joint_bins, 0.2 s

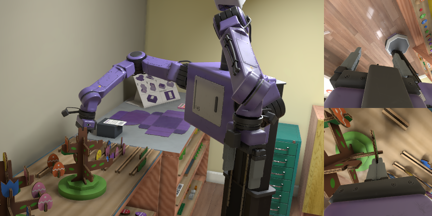R joints 105 68 57 106 63 73 17, 510 -341 933, 18 1 -98, 3 -100 0, 5. L joints 155 -14 -57 118 53 -75 -48, 333 483 1149, 0 0 -100, 0 -100 0, 94. Torso joints 816. Base. Camera 922 1194 1560, -44 -86 -27, -90 44 6

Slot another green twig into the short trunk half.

126 127 128 127 128 125 129 0 128 128 128 128 128 128 128 255 128 128 128 128
